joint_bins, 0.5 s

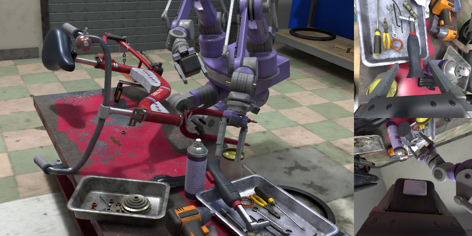R joints -41 43 101 69 30 -63, 532 465 332, 30 92 -26, -85 38 37, 62. L joints 41 46 110 12 47 -132, 544 680 136, 42 33 -85, 90 -5 42, 80. Torso joints 23. Camera 1435 1598 815, -54 -74 -40, -82 57 6

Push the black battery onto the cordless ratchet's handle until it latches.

129 138 112 179 135 117 165 127 142 127 125 127 131 254 128
